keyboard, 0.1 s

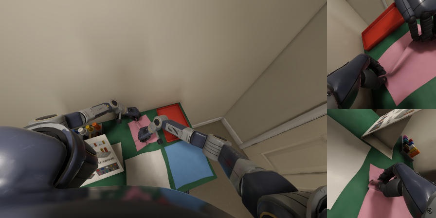R -123 760 248, -1 100 0, -98 -1 -22, 0, tips 17 51 120, 22 62 126, 4 58 125, -13 54 122, -28 55 109. L -215 760 410, -2 100 -1, -95 -2 -30, 1, tips 16 -41 124, 22 -56 126, 4 -56 126, -12 -49 121, -28 -51 109. Base. Head 12 56. Camera 795, 0 83 56, 100 0 0

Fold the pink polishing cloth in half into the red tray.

L> x1
